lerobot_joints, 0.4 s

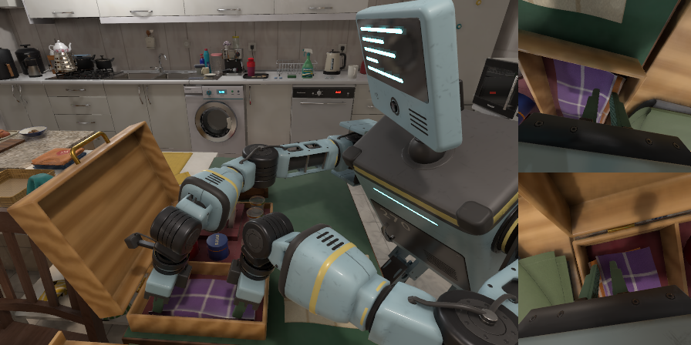R joints 129 8 -95 47 79 -84 -109, 731 -138 850, 27 -16 -95, -52 -85 0, 20. L joints 127 9 -90 82 -99 78 -138, 586 -47 849, 25 -16 -95, 53 85 -1, 20. Torso joints 288. Base. Camera 734 342 1386, -41 -79 -46, -89 46 -1
{"right_j1.pos": 128.8, "right_j2.pos": 8.3, "right_j3.pos": -94.8, "right_j4.pos": 46.8, "right_j5.pos": 78.9, "right_j6.pos": -83.7, "right_j7.pos": -109.1, "right_grip.pos": 18, "left_j1.pos": 127.2, "left_j2.pos": 8.7, "left_j3.pos": -89.5, "left_j4.pos": 81.9, "left_j5.pos": -98.7, "left_j6.pos": 78.0, "left_j7.pos": -137.8, "left_grip.pos": 18, "t1.pos": 288.2, "forward.pos": 0.0, "left.pos": 0.0, "turn_left.pos": 0.0}

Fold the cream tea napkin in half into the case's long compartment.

{"right_j1.pos": 133.4, "right_j2.pos": 7.4, "right_j3.pos": -95.8, "right_j4.pos": 44.9, "right_j5.pos": 82.6, "right_j6.pos": -86.3, "right_j7.pos": -110.9, "right_grip.pos": 21, "left_j1.pos": 130.9, "left_j2.pos": 8.6, "left_j3.pos": -86.9, "left_j4.pos": 80.8, "left_j5.pos": -95.4, "left_j6.pos": 81.5, "left_j7.pos": -139.1, "left_grip.pos": 21, "t1.pos": 288.2, "forward.pos": -0.2, "left.pos": -0.2, "turn_left.pos": 0.0}
